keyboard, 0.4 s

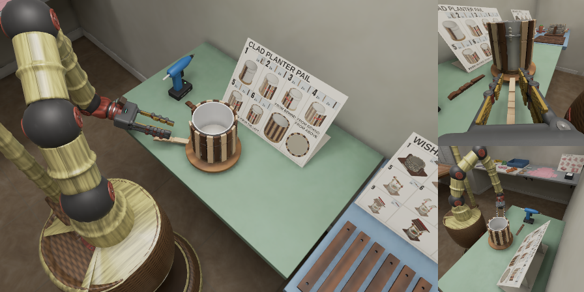R -189 908 681, 94 30 -16, -17 1 -99, 38. Base. Camera 1001, 0 83 55, 100 0 0

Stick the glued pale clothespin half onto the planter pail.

> a33 f2 w12 i8 e3 j40
